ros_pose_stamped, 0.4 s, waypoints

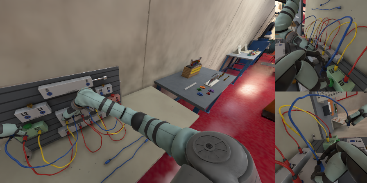R 604 10 192, 50 -2 -87, -1 100 -3, 12, tips 15 22 90, 14 56 92, 5 37 59. L 565 200 262, 58 14 -80, 0 98 18, 1, tips 16 -28 91, 23 -47 91, 5 -38 53. Base. Head -38 31. Camera 107 -54 637, 64 -52 -57, -61 -79 5
right_pose: {position: {x: 0.6037, y: 0.0097, z: 0.1925}, orientation: {x: -0.010, y: 0.966, z: -0.013, w: 0.257}}
right_gripper: {position: 0.0116}
right_thumb: {thumb_x: 0.0151, thumb_y: 0.0225, thumb_z: 0.0902}
right_index: {index_x: 0.0143, index_y: 0.0562, index_z: 0.0916}
right_middle: {middle_x: 0.0054, middle_y: 0.0372, middle_z: 0.0594}
left_pose: {position: {x: 0.5646, y: 0.2000, z: 0.2617}, orientation: {x: 0.026, y: 0.950, z: 0.084, w: 0.301}}
left_gripper: {position: 0.0013}
left_thumb: {thumb_x: 0.0163, thumb_y: -0.0284, thumb_z: 0.0907}
left_index: {index_x: 0.0229, index_y: -0.0469, index_z: 0.0913}
left_middle: {middle_x: 0.0053, middle_y: -0.0376, middle_z: 0.0529}
base: {forward: 0.0000, left: 0.0000, turn_left: 0.000}
head: {pan: -0.656, tilt: 0.541}

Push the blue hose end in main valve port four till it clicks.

right_pose: {position: {x: 0.5991, y: 0.0091, z: 0.1928}, orientation: {x: 0.005, y: 0.953, z: 0.018, w: 0.301}}
right_gripper: {position: 0.0111}
right_thumb: {thumb_x: 0.0144, thumb_y: 0.0228, thumb_z: 0.0901}
right_index: {index_x: 0.0142, index_y: 0.0563, index_z: 0.0915}
right_middle: {middle_x: 0.0054, middle_y: 0.0364, middle_z: 0.0626}
left_pose: {position: {x: 0.5646, y: 0.2003, z: 0.2617}, orientation: {x: 0.026, y: 0.950, z: 0.084, w: 0.301}}
left_gripper: {position: 0.0000}
left_thumb: {thumb_x: 0.0175, thumb_y: -0.0376, thumb_z: 0.0866}
left_index: {index_x: 0.0182, index_y: -0.0378, index_z: 0.0848}
left_middle: {middle_x: 0.0054, middle_y: -0.0376, middle_z: 0.0530}
